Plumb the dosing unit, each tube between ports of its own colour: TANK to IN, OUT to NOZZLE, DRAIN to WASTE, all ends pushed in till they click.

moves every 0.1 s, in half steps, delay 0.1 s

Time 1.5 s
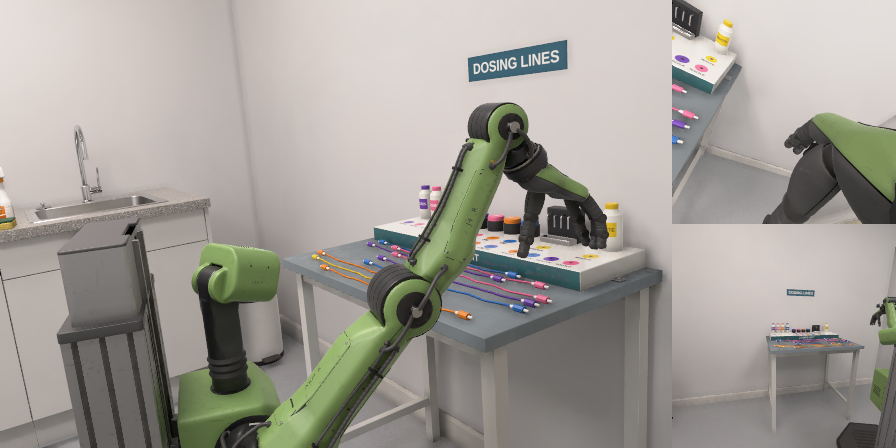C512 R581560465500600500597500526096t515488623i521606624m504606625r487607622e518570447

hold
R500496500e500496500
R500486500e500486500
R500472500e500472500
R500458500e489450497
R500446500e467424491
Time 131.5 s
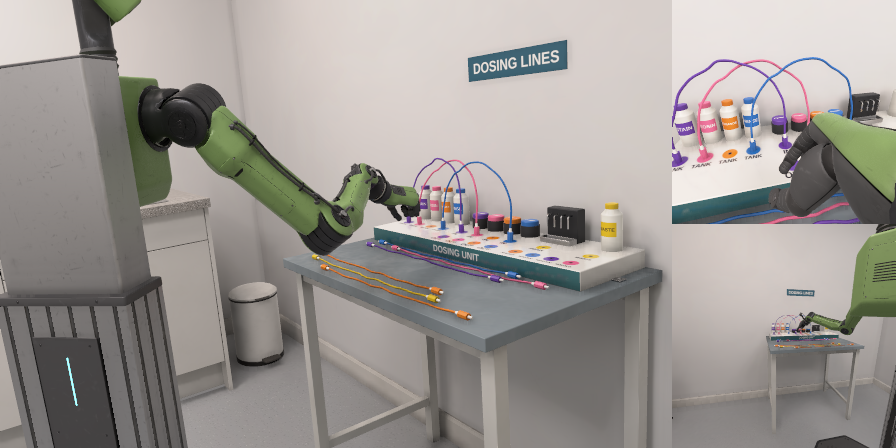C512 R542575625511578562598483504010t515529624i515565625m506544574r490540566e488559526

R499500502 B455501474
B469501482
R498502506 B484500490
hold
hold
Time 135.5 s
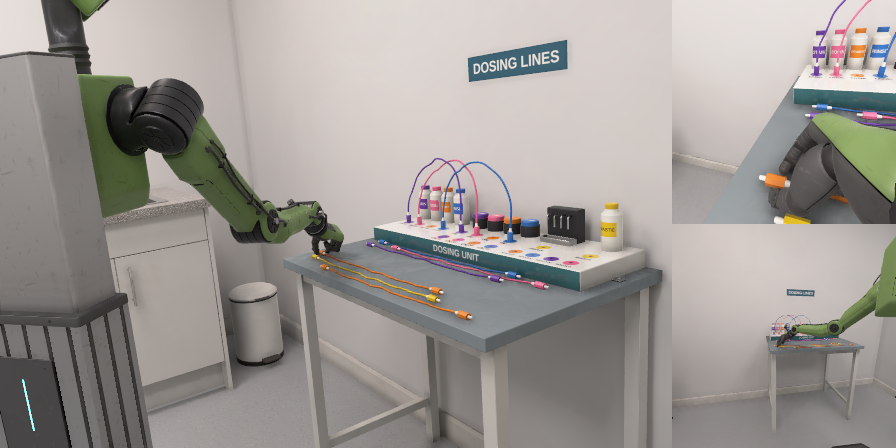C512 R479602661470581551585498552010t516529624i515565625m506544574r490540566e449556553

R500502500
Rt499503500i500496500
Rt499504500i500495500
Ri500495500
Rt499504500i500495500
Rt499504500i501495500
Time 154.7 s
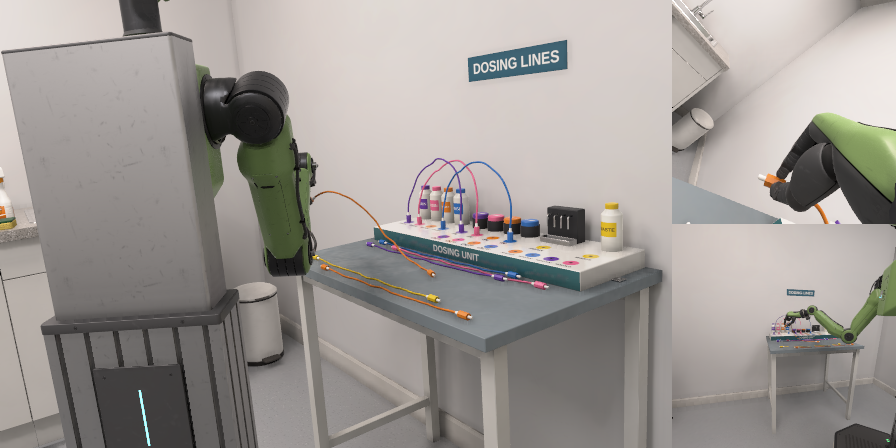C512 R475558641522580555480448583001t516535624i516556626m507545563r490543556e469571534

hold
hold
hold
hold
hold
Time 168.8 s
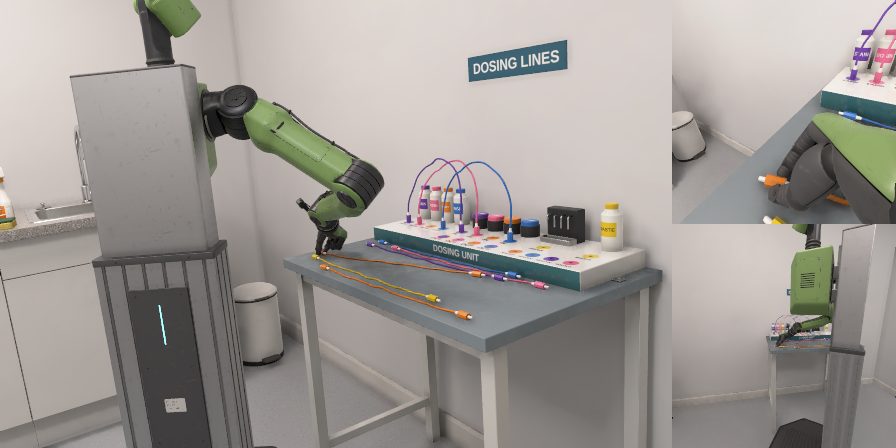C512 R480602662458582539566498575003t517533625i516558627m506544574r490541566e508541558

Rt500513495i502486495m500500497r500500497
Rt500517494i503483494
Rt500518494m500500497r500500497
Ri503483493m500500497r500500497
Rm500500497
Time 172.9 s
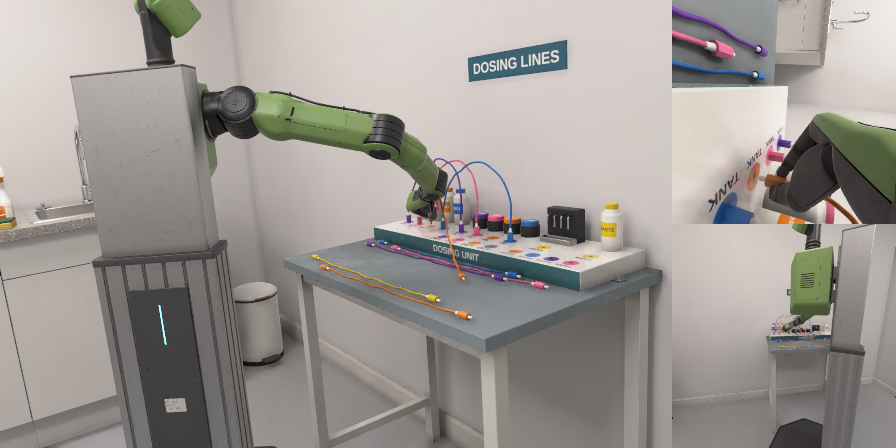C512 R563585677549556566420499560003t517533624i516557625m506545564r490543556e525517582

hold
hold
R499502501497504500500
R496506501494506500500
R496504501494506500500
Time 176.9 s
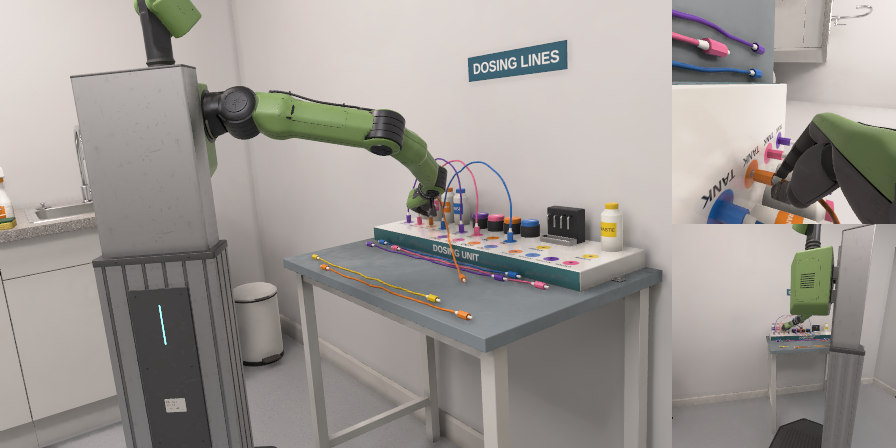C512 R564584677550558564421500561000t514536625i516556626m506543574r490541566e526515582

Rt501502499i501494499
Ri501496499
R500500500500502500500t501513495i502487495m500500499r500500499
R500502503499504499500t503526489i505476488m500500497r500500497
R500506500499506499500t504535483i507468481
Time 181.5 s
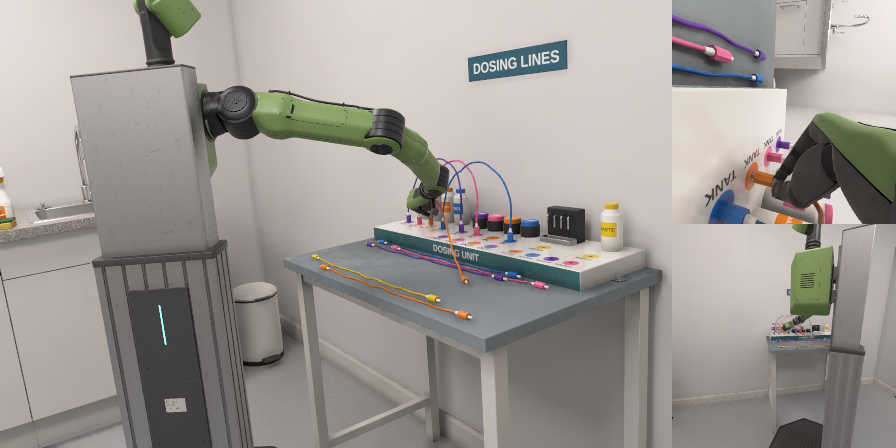C512 R563584677549559565420500560000t514537624i516553626m507544572r490541564e526515582

R506516497500510500500m500500497r500500497
R507520493500510500500t505530485i506471483m500500497
R509524492499510499500t505525489i505475487m500500497r500500497
R510526490497508500500t504520492i504479490m500500497
R510526490t505522491i505477489m500500497r500501498
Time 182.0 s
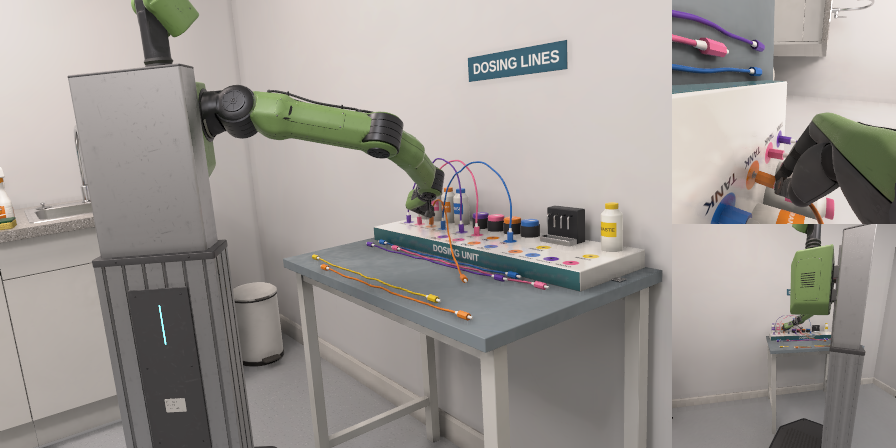C512 R563585677554557562424500565000t513540624i517551625m507544568r490541560e525517582

R510526490497504503500t504516494i503482492
R510526490t503509497i503486495m499500500
Rt502508497i503484494m500500501r500500501
Rt502509497i502483493m500500502
R510510504499500501500t502512495i501482492
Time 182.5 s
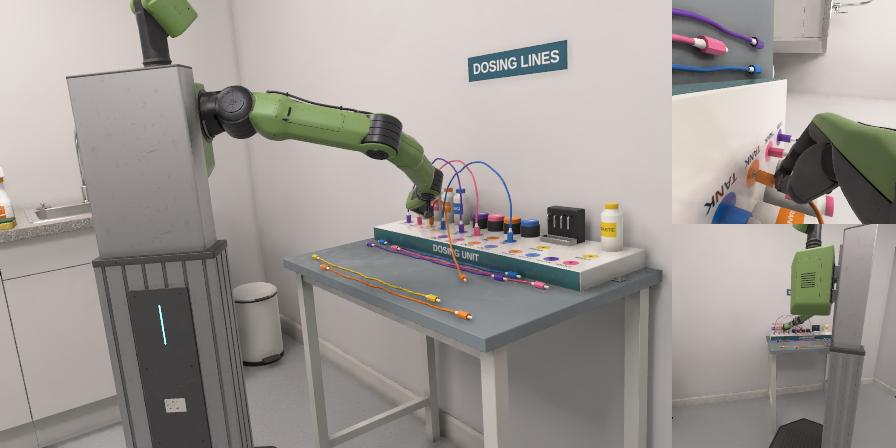C512 R564585676555557561426500567000t511543623i520549625m506544566r490541559e525519581

R503494511t508511497i498491495
Rt509510497
Rt507509498i499498499
Rt507509497i499499500
Rt506507498
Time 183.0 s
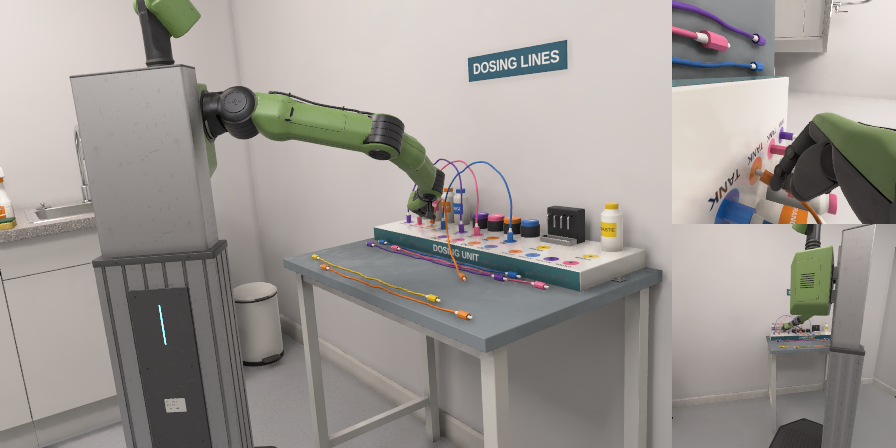C512 R565585678554557562425499566000t510551621i521539621m507544568r490541560e525518582

R500504500t506498500i497504501m500500502r500500502
R496502498t505485503i496515503r500499505
Rt505479504i496523504m500500502r500499506
R497500500500498500500t505480504i497524504m500500505
R493500498499496501500
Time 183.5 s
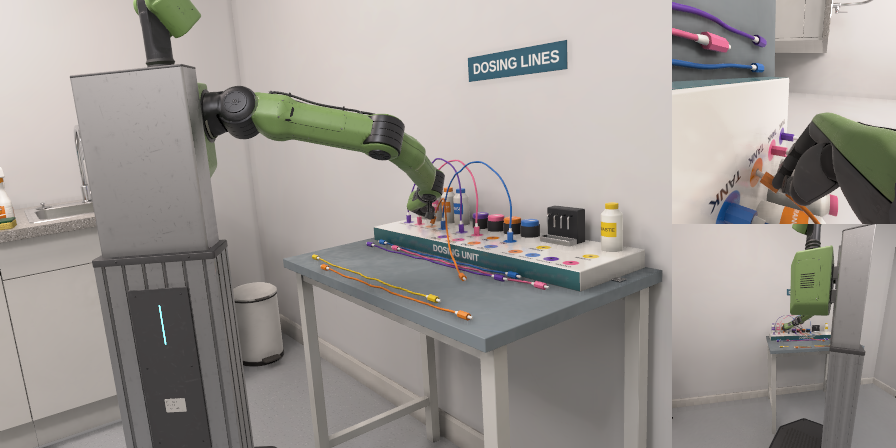C512 R564586678554558562425499566000t509540622i518551623m507544570r490540565e525518582

R492500497497494500500t504493501m500499504
Rt503497500i499502500
hold
Rt502501500i499500500
hold
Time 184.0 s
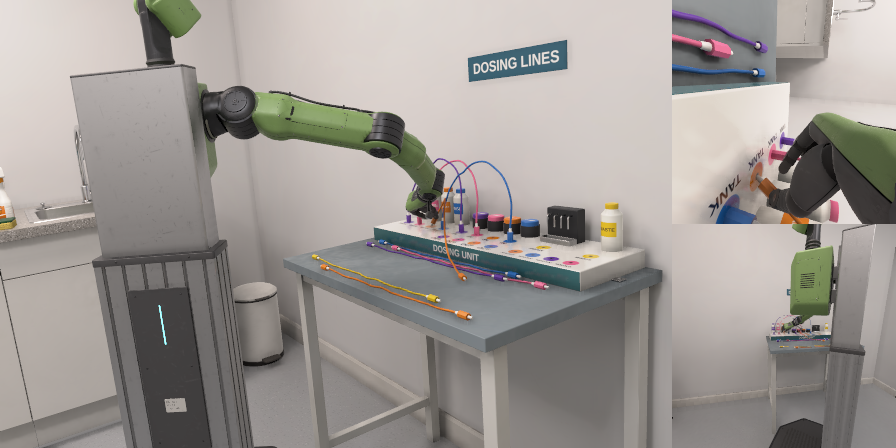C512 R563586677552558562423500564011t515527624i516565625m507543574r490540566e526517582

hold
Rt500501500
hold
R496500496500494500500
R492500488500488500500
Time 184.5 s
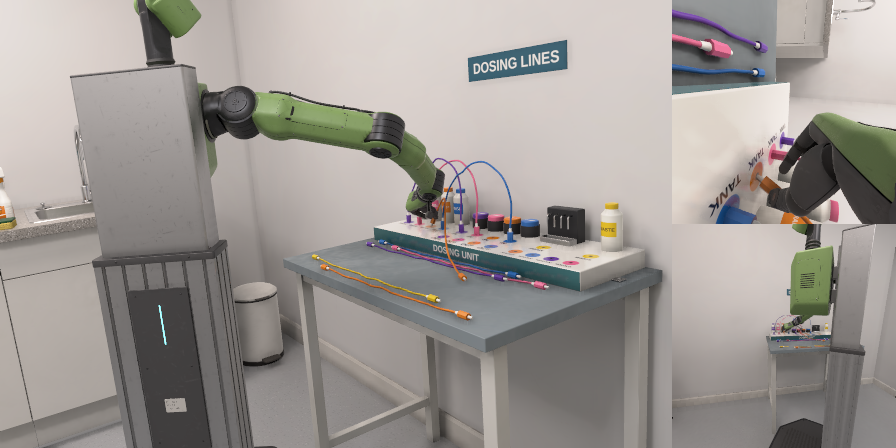C512 R563586677552558563423500564010t515529625i515565625m507543574r490540566e526517582

R493500487500488500500
hold
R499498499500498500500
hold
hold
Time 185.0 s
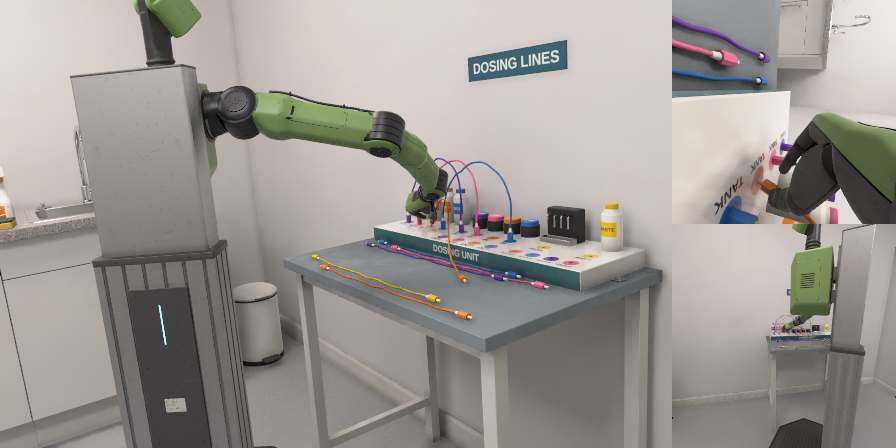C512 R562586676547558566419500558010t515529624i515565625m507543574r490540566e526516582

R499502499
R497502500t500499500
R497502500
hold
hold
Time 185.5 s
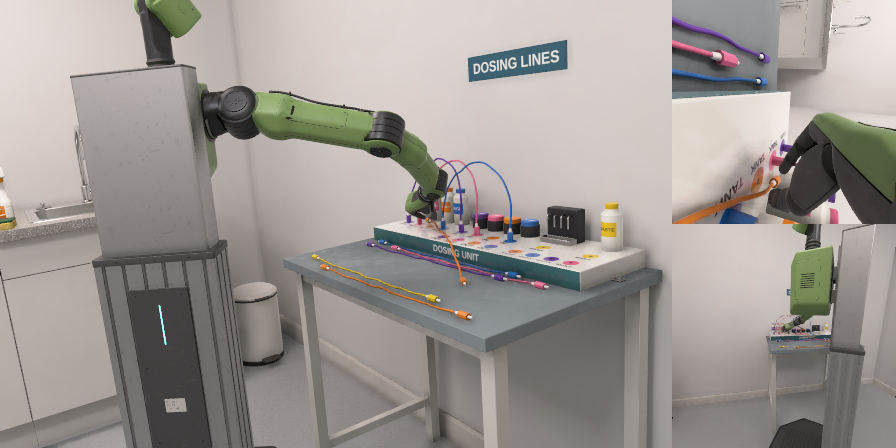C512 R562586676547558566419500558011t515528625i515565625m507543574r490540566e526516582

R490494490500490506500
R482486481498480513500
R479480473497474517500
R479478473497476517500
R485486481498484510500
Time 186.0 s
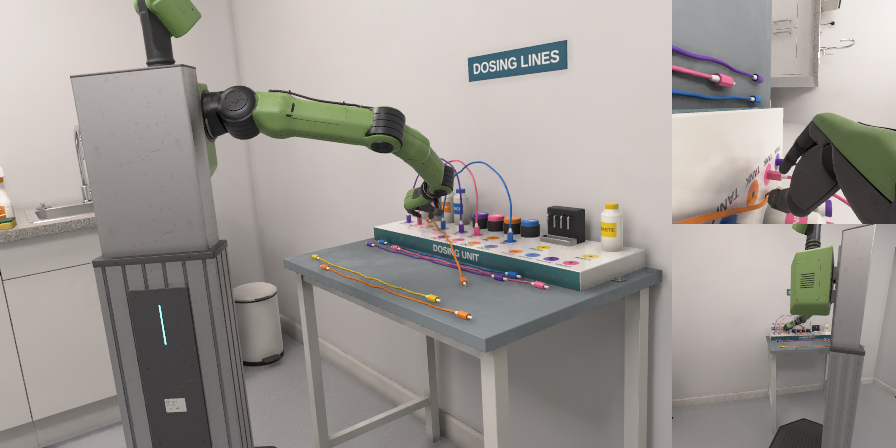C512 R558583671530564571411492545011t515528625i515565625m507543574r490540566e527513583

hold
hold
hold
R510502513502510493500
R522506526502518484500
R526508530503522480500
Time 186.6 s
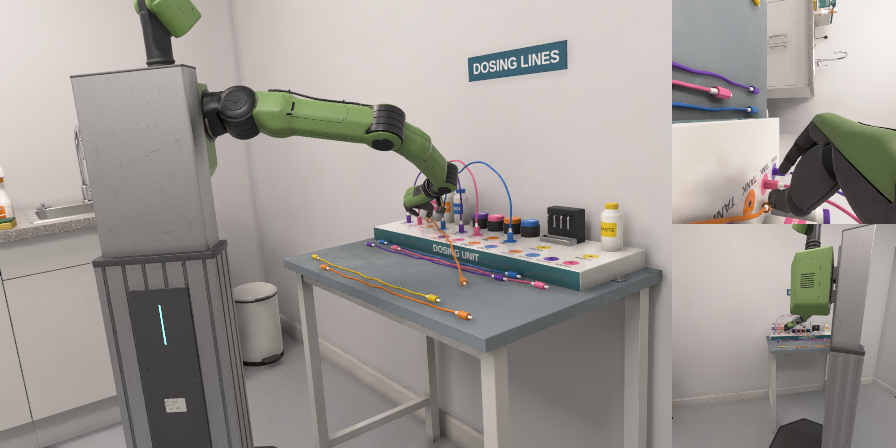C512 R558583672532563571412493546011t515528625i515565625m507543574r490540566e527513583

R526508528503522480500
R525504526502522482500
R524502522502522482500
R514500512500514489500
R504500504
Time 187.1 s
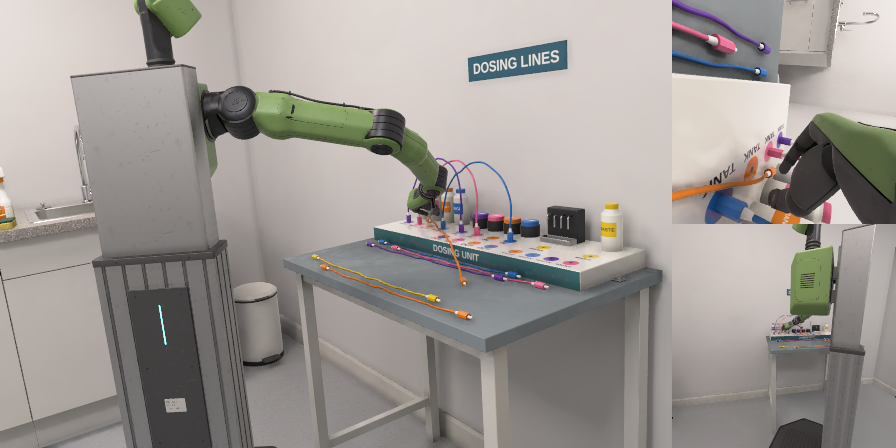C512 R565584678555554564422506562011t515528625i515565625m507543574r490540566e526516582

hold
hold
R503508503503506494500
R507518504504514490500
R508524506506518489500
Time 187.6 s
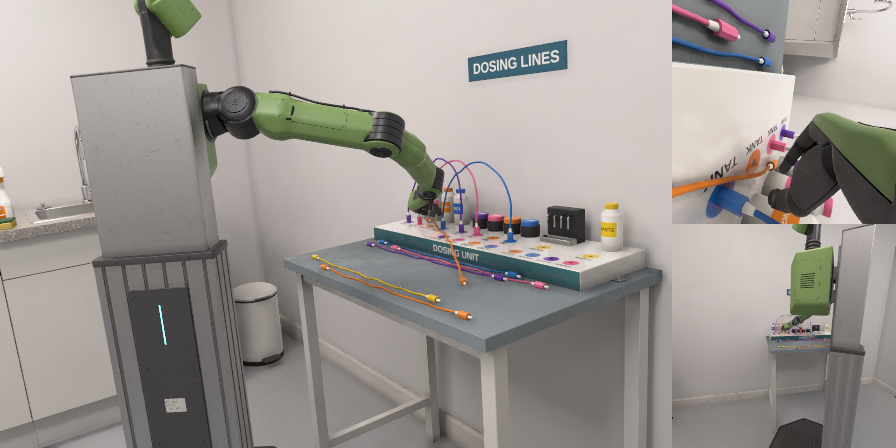C512 R567585679560551561425508566011t515528625i515565625m507543574r490540566e525518582

R507522507506518489500
R504524504507514490500
R499524501506508494500
R486514491497498503500
R472504482487486510500i500501500
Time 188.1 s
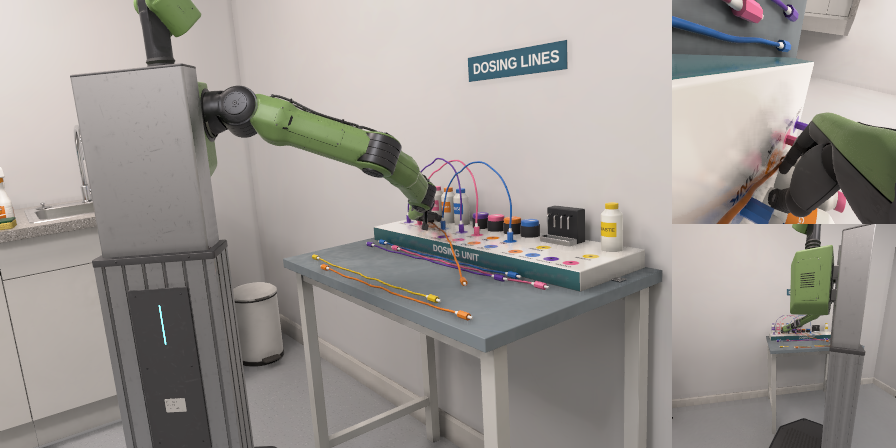C512 R567591679568546557432509573011t515528625i515565625m507543574r490540566e522527580

R471498481487482512500
R475500485491482511500
R481500485497482511500i500501500
R482500484498482510500
R482502484498484510500
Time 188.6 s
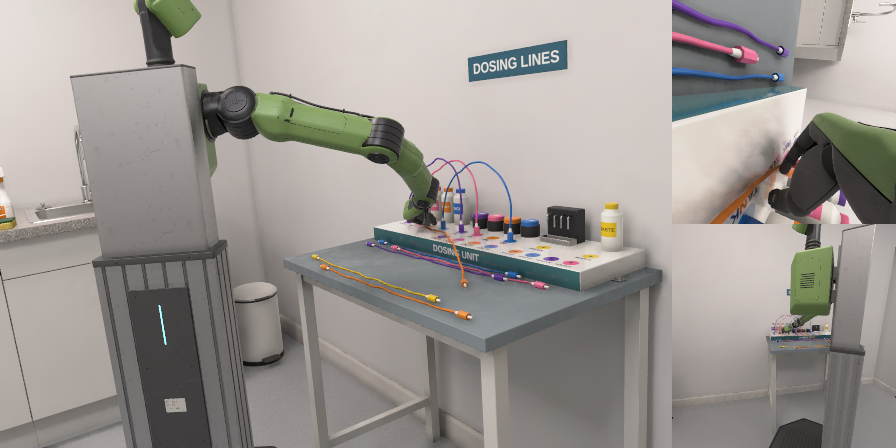C512 R561591675554555564421507561011t515528624i515565625m507543574r490540566e525519580

R481502485501484510500
R481502485503484509500i500502501
R478502485505484509500
R474502481505482511500
R465502475507478513500
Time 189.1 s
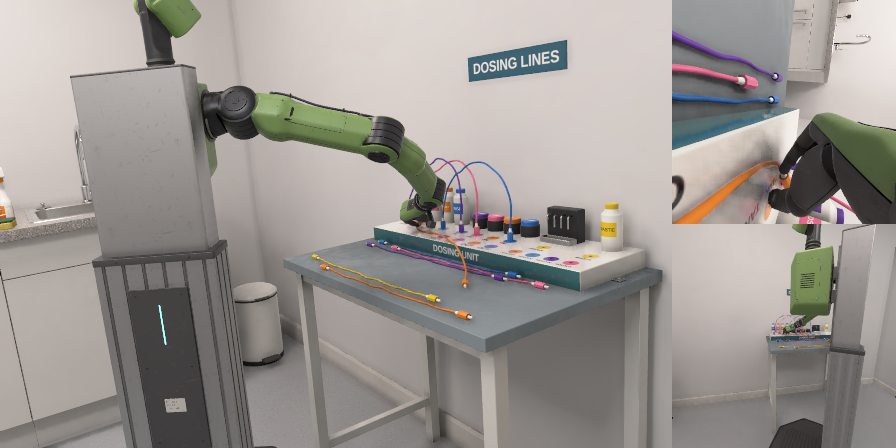C512 R555591672539557572413498549011t515528624i515565625m507543574r490540566e525520579

R460504472508476512500
R461502474508478512500i500501500
R475496482505484509500
R489488491504488507500t501501500
R494472497504488507500t501501500
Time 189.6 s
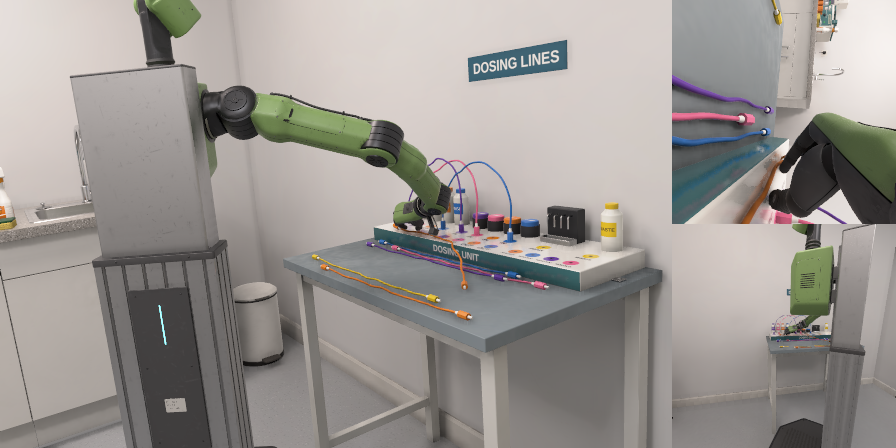C512 R547591667522555580407488534012t515528624i515566626m507543574r490540566e524521578

R496460498505484509500i500499500
R499468499504488507500
R499486499
hold
hold
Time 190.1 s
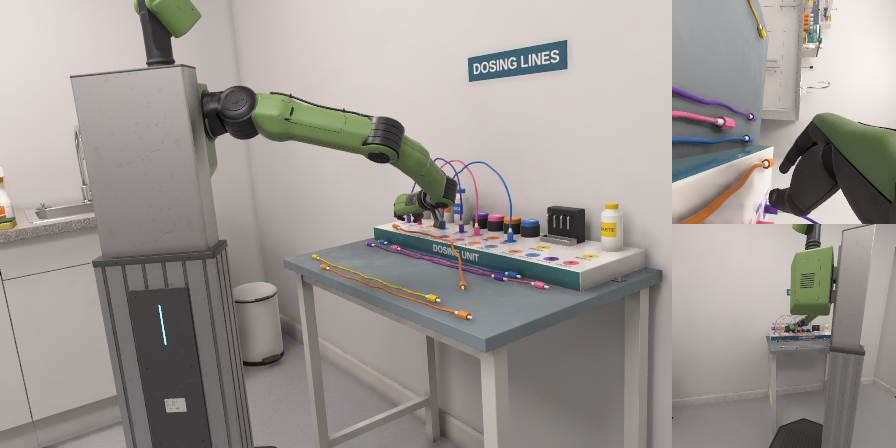C512 R546585667513554583405483526011t515528624i515566626m507543574r490540566e525519579

hold
hold
hold
R499500501
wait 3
R492490486501490504500
R479482473503482511500
R452482479497480525500
R424488498491486539500
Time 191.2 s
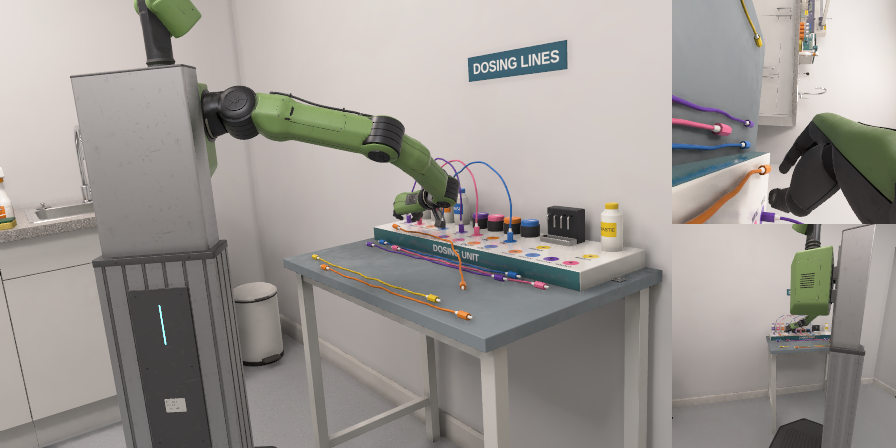C512 R543583663504554584404478519011t515528624i515566626m507543574r490540566e525519579

R399498519486494546500
R388506530482502550500
R383506531480506552500
R382506527479508550500
R385504521480508549500
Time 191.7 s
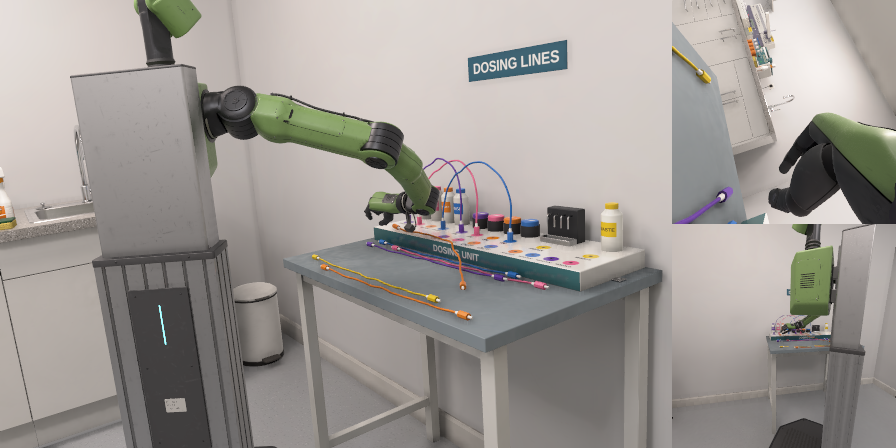C512 R515583669478561576421443524011t515528624i515566626m507543574r490540566e522525576

R392500517480508546500
R413496513485508536500
R438496510489506527500
R467498503494504514500
hold
